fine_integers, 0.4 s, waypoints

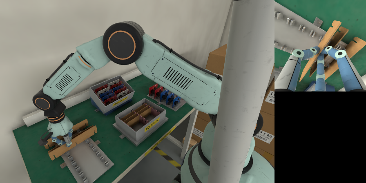R 462 356 73, 1 0 -100, 100 -2 1, 0, tips 0 -9 146, 6 4 145, -4 4 146. Base. Camera -73 442 627, 59 -59 -54, -71 -70 -1
46182,35602,7280,22398,21948,131,0,0,-902,14588,577,387,14477,-424,379,14553,0,0,0

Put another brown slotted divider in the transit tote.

45227,32871,14808,22436,21944,152,2942,0,1599,12896,-2178,-1304,11984,2363,-1349,11900,63,48,0
